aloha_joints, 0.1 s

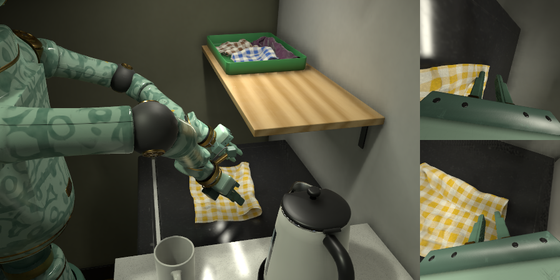R joints 93 0 -135 76 -145 47 70, 580 -7 48, 60 12 -79, 44 -88 20, 22. L joints 66 31 -90 80 34 -66 3, 637 205 60, 74 11 -66, 67 -8 74, 23. Torso joints 404. Base. Camera 348 -768 679, 18 86 -48, 98 -21 -1
[1.149, 0.542, -1.578, 1.388, 0.586, -1.145, 0.056, 0.21, 1.620, 0.008, -2.350, 1.321, -2.536, 0.814, 1.226, 0.20, 0.404, 0.000, 0.000, 0.000]

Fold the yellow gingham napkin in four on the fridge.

[1.150, 0.602, -1.561, 1.519, 0.612, -1.234, 0.089, 0.23, 1.690, 0.040, -2.340, 1.458, -2.569, 0.880, 1.259, 0.21, 0.405, 0.000, 0.000, 0.000]
